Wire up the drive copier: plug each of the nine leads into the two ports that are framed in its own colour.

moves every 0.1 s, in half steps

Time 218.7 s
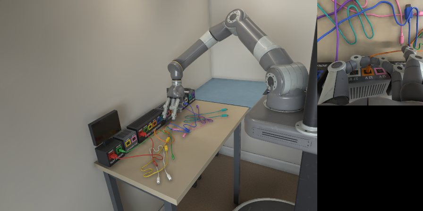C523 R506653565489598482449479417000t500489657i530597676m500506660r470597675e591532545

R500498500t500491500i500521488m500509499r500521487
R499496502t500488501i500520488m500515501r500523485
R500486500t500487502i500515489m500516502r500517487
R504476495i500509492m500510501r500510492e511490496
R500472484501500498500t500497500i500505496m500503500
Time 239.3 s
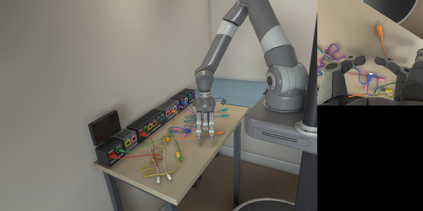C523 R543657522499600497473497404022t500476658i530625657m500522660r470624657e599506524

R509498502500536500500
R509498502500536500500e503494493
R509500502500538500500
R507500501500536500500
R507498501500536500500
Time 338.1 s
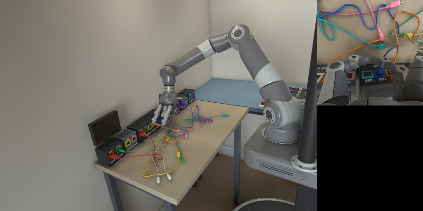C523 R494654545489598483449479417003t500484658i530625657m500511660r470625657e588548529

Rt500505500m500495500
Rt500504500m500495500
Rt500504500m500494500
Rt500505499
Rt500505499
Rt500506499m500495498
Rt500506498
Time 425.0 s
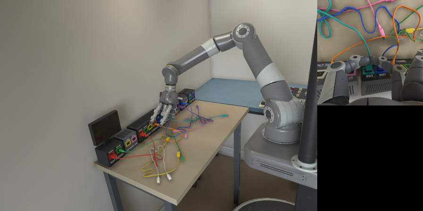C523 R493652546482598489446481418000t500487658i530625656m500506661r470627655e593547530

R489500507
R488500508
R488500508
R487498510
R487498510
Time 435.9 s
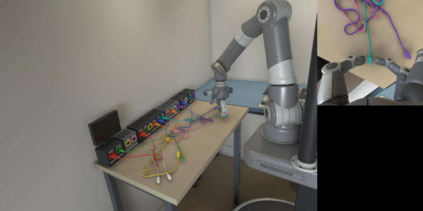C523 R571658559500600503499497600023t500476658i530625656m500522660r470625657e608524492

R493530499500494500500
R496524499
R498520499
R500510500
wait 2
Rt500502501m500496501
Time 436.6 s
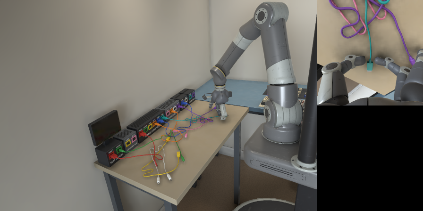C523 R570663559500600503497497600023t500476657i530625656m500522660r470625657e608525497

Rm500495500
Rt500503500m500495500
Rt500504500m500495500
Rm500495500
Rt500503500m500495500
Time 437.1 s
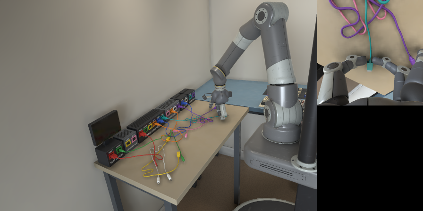C523 R570663559500600503497497600012t500480658i530625656m500515660r470625657e608525497

Rt500504500m500495500
Rm500495500
Rt500504501m500495500
Rt500504501
Rt500504500m500495500
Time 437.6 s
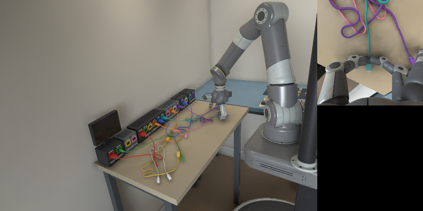C523 R570663559500600503497497600000t500485658i530625656m500508660r470625657e608525497

Rt500504500m500495500
Rt500505500
R500500500m500498499
R500494500t500506496i500497503m500489493r500498501
R500484500t500511492i500493506m500479486r500495504
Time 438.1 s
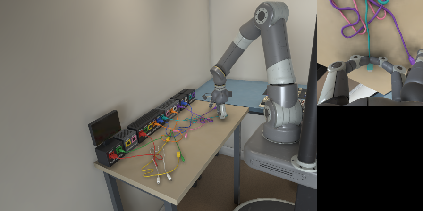C523 R570663559500600503497497600000t500487659i530625657m500507662r470624658e608525496

R500478500t500513491i500493506m500477484r500493506
R500476500t500510494i500492506m500483489r500492506
R500478500t500508495i500492506m500486491r500492506
R500480500i500492506r500492506
R500488500i500492505m500485491r500492505
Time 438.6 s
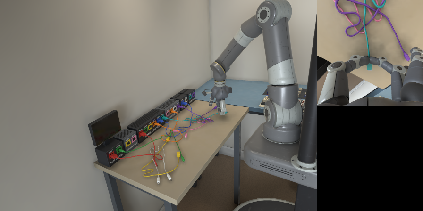C523 R570657559500600503497497600000t500487659i530613667m500506661r470613666e608523492

Ri500492505r500492505
Ri500492505r500492505
Ri500492505r500492505
Ri500493504r500492504
Ri500496502r500496502
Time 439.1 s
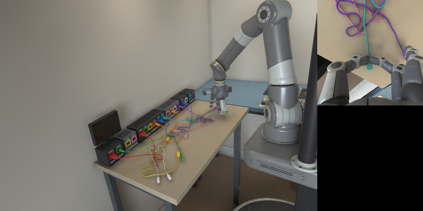C523 R570656559500600503497497600000t500487659i530600674m500506661r470600674e608523491

R499498502500498500500r500497501
R498490509500488500500i500498501r500497501
R493480518500474500500e509502508
R487468528498458499500t500509494m500484490r500498501
R484458536497444500500t500511493i500499500m500482488
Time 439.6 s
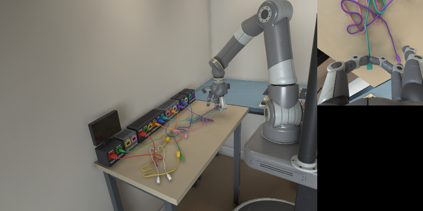C523 R569652563500600503478497597000t500487659i530597676m500506661r470595676e609524493

R480450543497434500500t500512492m500479486
R481448546497430497500t500514491i500499500m500477484
R481454546498428499500t500515490i500498501m500475482
R481462546500426500500t500517488m500473479
R485480544503424500500
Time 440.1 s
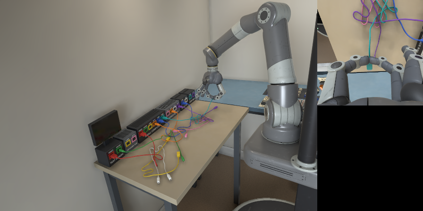C523 R563639575499600500421499562000t500487659i530595676m500506661r470595676e611526500

R486498543504424501500e517518542
R488510544505420504500
R490514548506414505500
R488516547505412507500
R486516546503412505500
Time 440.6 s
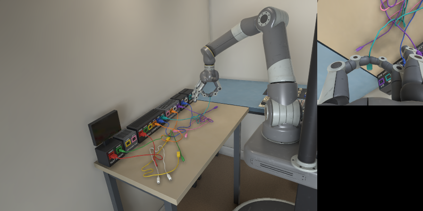C523 R559641588494600502401495485000t500487658i530595677m500506661r470595676e616533513

R488516547502414507500
R488516544502418507500e528548561
R490516541502428507500
R487514538501440506500
R474518536500458503500
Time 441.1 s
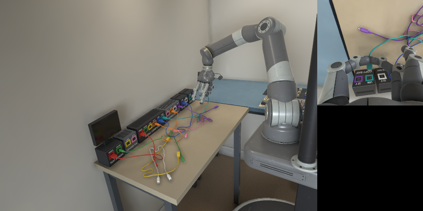C523 R556645600489599496437490423000t500487658i530595677m500506661r470595676e622545529

R466522532499476502500
R470518525500490500500
R478514518t500516490i500499500m500475482r500499500
R488506508502500501500t500512492i500497501m500480486r500497501
Rt500509494i500496501m500485490r500496502
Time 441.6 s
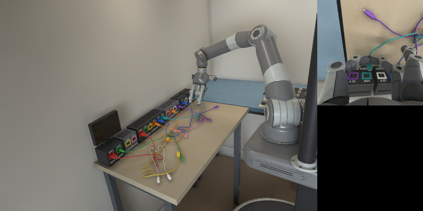C523 R549650606489599494447489416000t500487659i530593677m500506661r470593677e617553537

R502498501t500508495i500499500m500486491r500498501
R500500500i500501500r500501500
Ri500502499r500502499
Ri500502499m500485491r500502499
Ri500508496r500508496
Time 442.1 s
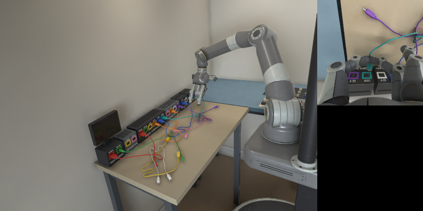C523 R549650606488599495446489416000t500487659i530593677m500506662r470593677e617553537

Ri500515492r500515492
Ri500515492r500515492
Ri500515491r500515491
Ri500514490r500514490
Ri500514490r500514489
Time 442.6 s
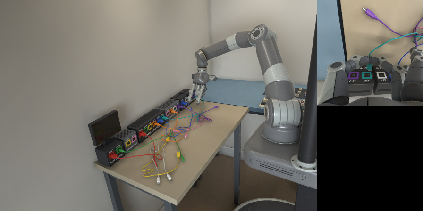C523 R549650606488599495446489416000t500487659i530614665m500506662r470614665e617553537

Ri500510492r500512490
Ri500507494
hold
Ri500505495
hold
Ri500505495
hold
R499500502i500505495
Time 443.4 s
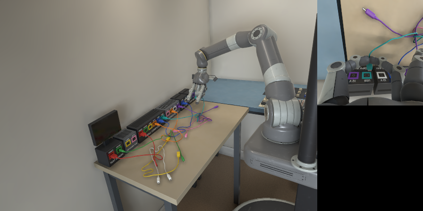C523 R549650606488599495446489416000t500487659i530624658m500506662r470626656e617553537

R492504507504504498500
R484508513508508499500
R482508516508508499500
R485506516506506499500
R484506513504504501500
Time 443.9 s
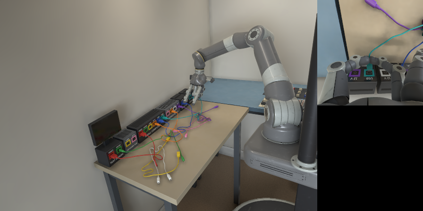C523 R545651610489599501441494419000t500487659i530625657m500506662r470626656e614553538

R487504510503502500500
hold
hold
R502498501
hold
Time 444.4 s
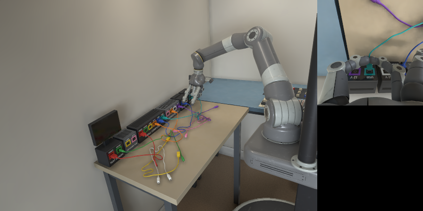C523 R544652611489599502441495419000t500487659i530625657m500506662r470626656e613554538

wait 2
R499500502
hold
R497500503
R496500505
R496500505
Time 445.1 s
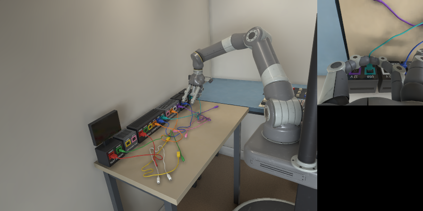C523 R543652612489599502441495419000t500487659i530625657m500506662r470626656e612555539

R495500503
R493500502
R493500502
hold
hold
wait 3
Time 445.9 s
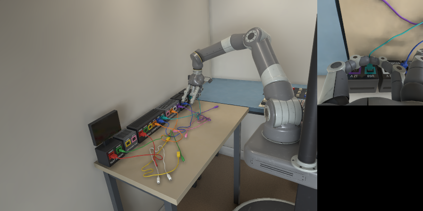C523 R543652612489599502441495419000t500487659i530625657m500506662r470626656e612555539

R494500501500498500500
R494500498500496500500
R493500497500494500500
R491500498500494500500
R491500498500494500500
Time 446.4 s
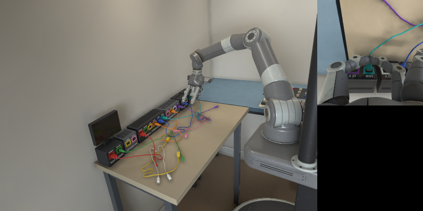C523 R542652612489599502444495417000t500487659i530625657m500506662r470626656e612556539

R490498500500494500500
hold
R490498502
R487500503500498500500
hold
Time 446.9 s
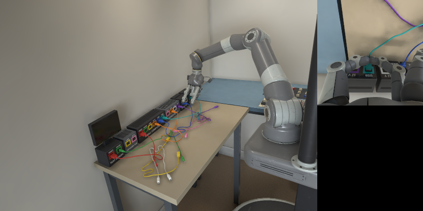C523 R542652612489599501446495416000t500486659i530625657m500506662r470626656e611556540

R487502503
R489502504
hold
R492500504
R489498504
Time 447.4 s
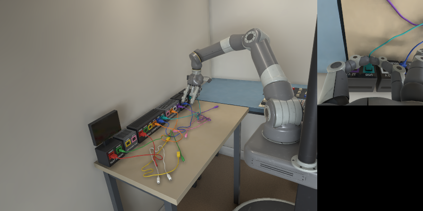C523 R541652613489599501445495416000t500486659i530625657m500506662r470626656e611556540

hold
R487500503
R487502503
hold
R489504504
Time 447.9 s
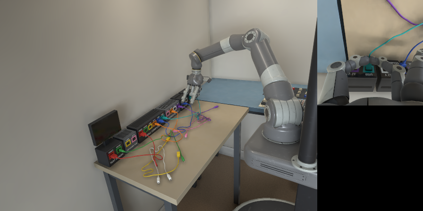C523 R541652613489599501445495416000t500486659i530625657m500506662r470626656e610556540

hold
R489502504
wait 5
R494500501t500496499i500501499m500511498r500499501
R500500500t500487500m500520497
R501500498t500485500m500522497
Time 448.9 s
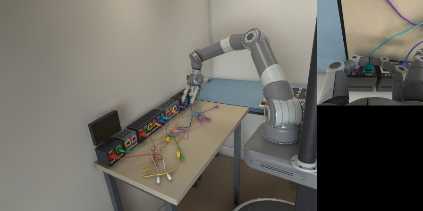C523 R541652613489599502446495416008t500483658i530624657m500514659r470625656e611556540

R501498498t500487500m500511501
R503488497t500497499m500501501
R504476498t500502499m500497501
R505464497t500503500m500497501
R504458495
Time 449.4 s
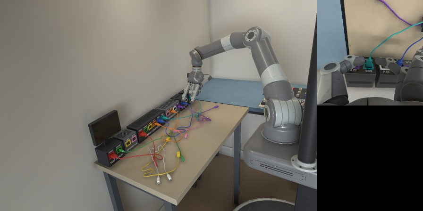C523 R542647612489599501446495416025t500475657i530624658m500523660r470625656e611554538

R507464495500510500500
R512476492498522499500e508484486
R518488487498536499500
R527496483497552497500
R536498475498568496500
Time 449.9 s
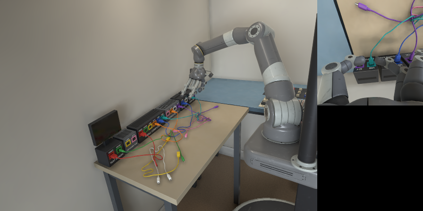C523 R546641609491600503425495434024t500475658i530624658m500522660r470625656e613548533

R539500470498578496500
R542500467497584497500
R544500468494588498500
R544498468494588498500e500474464
R544498468496588499500
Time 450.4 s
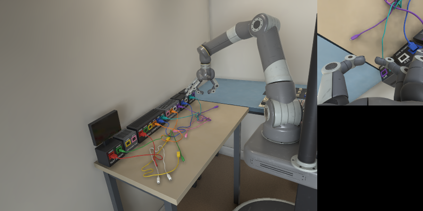C523 R558641600497600505401496510024t500475658i530624658m500522660r470625656e613538521

R545500470496586499500
R542502470494584501500
R537508473494576501500
R533520475494564501500
R522544482497544500500
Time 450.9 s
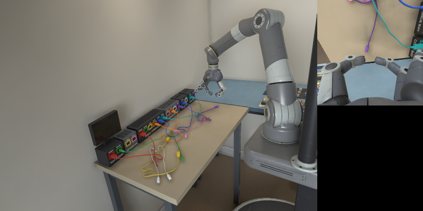C523 R569643592499600502435498576024t500475658i530624658m500522660r470625656e612532512

R512560492500524500500
R505554497500510500500
R503538500
R500520500
hold
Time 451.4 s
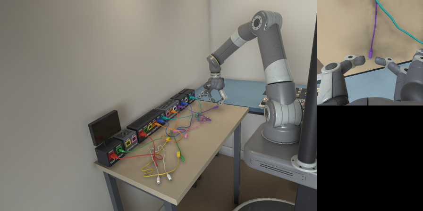C523 R571655591499600501445498583024t500475658i530624658m500522660r470625656e612535516

R498498499500500500500
hold
R500500500
hold
hold
R497512500500506500500
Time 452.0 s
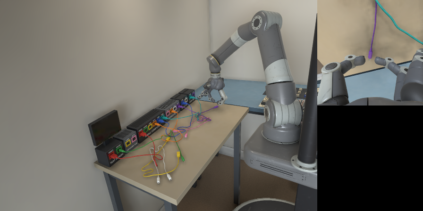C523 R571655591499600501445498584024t500475658i530624658m500522660r470625656e611535516

R493524499500512500500
R493528499500510500500e502510517
R497526500500506500500
R500524500500504500500
R498520499
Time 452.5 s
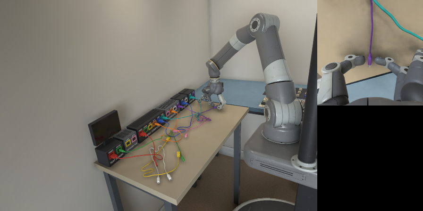C523 R570663591499600501452499587024t500475658i530624658m500522660r470625657e611537520

R500510500
hold
R500502500t500499500i500501499m500499499
Rt500502499i500499501m500494498r500496503
Rt500504498i500495504m500490496r500493506
Rt500500501i500502498m500501501r500501499
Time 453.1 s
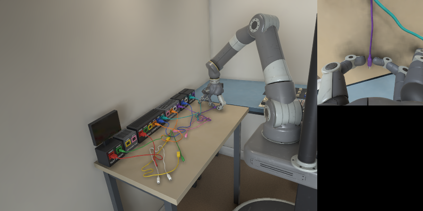C523 R570664591499600501451499587015t500477656i530620661m500516658r470621660e611538521

Rt500502501i500503497m500499502
Rt500503501m500498502r500504497
Rt500504501
Rt500505500m500495500
Rt500504500m500495500
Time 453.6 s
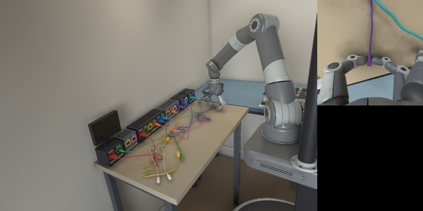C523 R570663591499600501451499587009t500481658i530624657m500514660r470625657e611537521

Rt500499500m500499500
Rt500505497i500497503m500490494r500498502
Rt500512493i500493506m500480487r500494505
R500498500t500517490i500493506m500474481r500491508
R500484500i500492506m500475483r500492506
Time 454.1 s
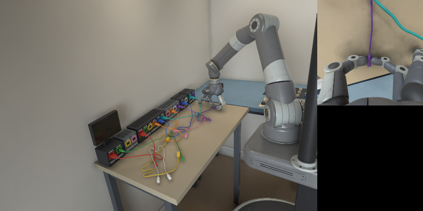C523 R570663591499600501451499587006t500483656i530618662m500512659r470618663e611537521

R504468498t500517490i500492506m500474482r500492506
R512456492i500492506r500492506
R521452484i500492505m500473482r500492505
R532456477500494500500i500492505r500492505
R535464479502486501500i500492505
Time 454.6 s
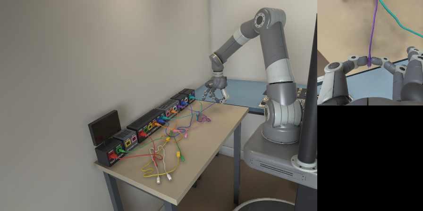C523 R575651587499600502448498586005t500483657i530606671m500512659r470606671e613532511

R519478495503472503500i500492504r500494504
R497490513506458505500
R480496528507442508500
R474496538505430509500i500495502r500500499
R468498546506420512500e538532546
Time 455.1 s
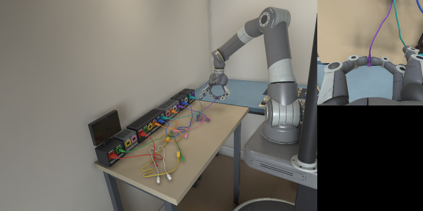C523 R572649594490599505413489547005t500483657i530597675m500512659r470601674e618532512

R465500549506414515500r500500499e546542558
R467498550505412517500r500496502e543552565
R465498549502414517500r500494503e535562572
R467498548499418514500e521572576
R468498546497420513500
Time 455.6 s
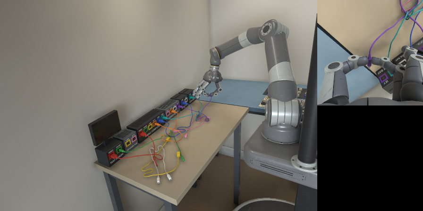C523 R562648607476597491409474469005t500483657i530595676m500512659r470596676e627548531

R469500542494424513500
R470500540493428512500
R466504539495438509500
R460512540495454506500
R461518533497472503500
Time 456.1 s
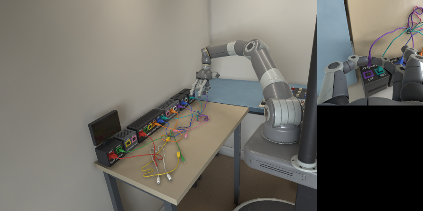C523 R553649618478593471443463427005t500483657i530595676m500512659r470596676e615571549

R467520525500488500500
R482510513
R491504505
hold
hold
hold
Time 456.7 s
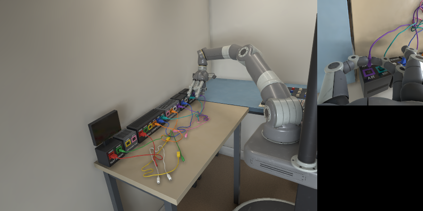C523 R549652620479593471445464425005t500483657i530595676m500512659r470596676e608577552

Rt500516490i500510495r500510495
Ri500517490r500517490
Ri500517490r500517490
Ri500516489r500516489
Ri500513491r500515488
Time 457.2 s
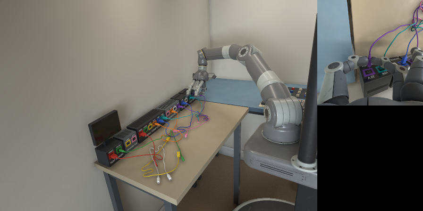C523 R549652620479593471445464425005t500483657i530616663m500512659r470617663e608577552

Ri500510492r500512490
Ri500508494
hold
hold
R497500507497496495500
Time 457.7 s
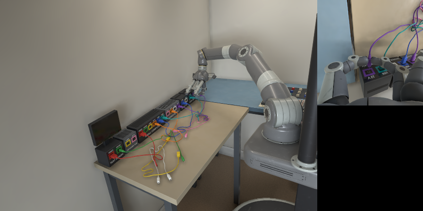C523 R549651620479593471445464425005t500483657i530626656m500512659r470627655e608577552

R487500513493494489500
R480502509493496492500
R486500504
R493498505
R493500505
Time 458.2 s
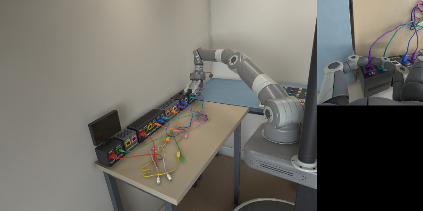C523 R546652623484593467445464425005t500483657i530626656m500512659r470627655e596586555

R495502503
R499500502
hold
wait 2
R496500502
R493502505
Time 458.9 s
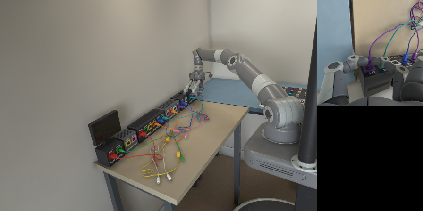C523 R546652623484593467445464425005t500483657i530626656m500512659r470627655e595587555

R491502505
R491502505
hold
hold
hold
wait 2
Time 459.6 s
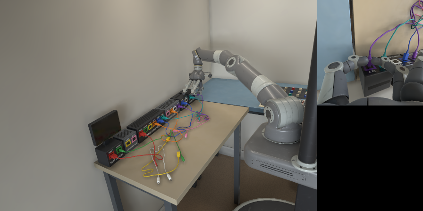C523 R545651624484593467445464425005t500483657i530626656m500512659r470627655e593589555

R497502500t500508496m500485492
R501500498t500501500m500499500
R501500498t500498500m500501500
R501500498t500497500m500502500
R504502495505498497500t500496499m500502499
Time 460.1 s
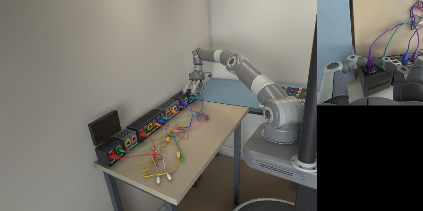C523 R545652623485593467445464424011t500481657i530626656m500515660r470627655e594588555

R508504491511496496500t500496500m500505500
R510504488515494497500i500499501m500505500r500499501
R510504488517494498500t500499501
R510504488514494498500
R507502488513496500500r500499501
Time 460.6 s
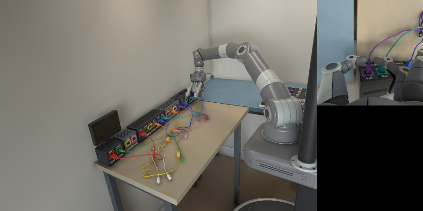C523 R548653620489597480448477418019t500478657i530625656m500520660r470626656e605574551

R505502494508498499500
hold
hold
hold
Rt500504500m500496500
Rt500505500m500495500
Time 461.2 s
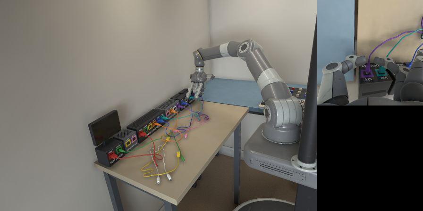C523 R549653620489598482449479417017t500478658i530625657m500519660r470625657e607570549

Rm500495500
Rt500504500m500495500
Rt500503500m500495500
Rt500503500m500495500
Rt500504500m500495500
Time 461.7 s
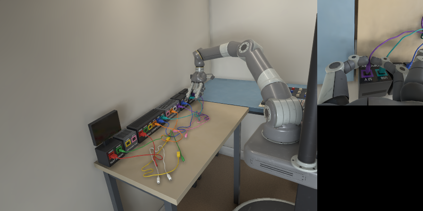C523 R549653620489598482449479417004t500484658i530625657m500511660r470625657e607570549

Rt500504500m500495500
Rt500505500m500495500
Rt500505499m500494499
Rt500503499m500498499
Rt500505497i500498502m500491495r500498502
Rt500508495i500493506m500487492r500493506
